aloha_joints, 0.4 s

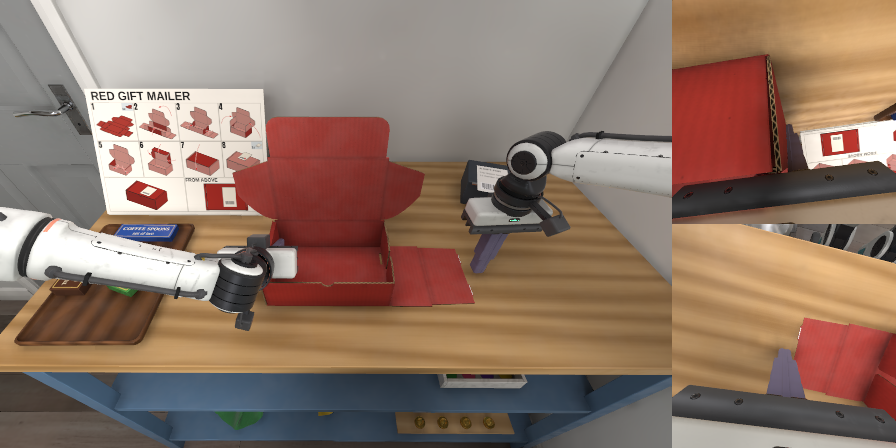R joints 96 42 -116 78 100 -70 30, 538 -296 878, 0 0 -100, -6 100 0, 0. L joints 86 30 -122 107 15 -66 111, 590 132 883, 80 -1 -59, 1 100 0, 9. Torso joints 397. Base. Head 0 44. Camera 151 0 1370, 72 0 -69, 0 -100 0
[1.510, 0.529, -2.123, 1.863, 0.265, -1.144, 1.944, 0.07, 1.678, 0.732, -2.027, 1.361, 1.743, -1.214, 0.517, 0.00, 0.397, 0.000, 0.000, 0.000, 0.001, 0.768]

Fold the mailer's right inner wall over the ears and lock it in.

[1.498, 0.526, -2.127, 1.854, 0.246, -1.145, 1.954, 0.00, 1.648, 0.739, -2.026, 1.419, 1.680, -1.133, 0.595, 0.00, 0.397, 0.000, 0.000, 0.000, 0.001, 0.767]
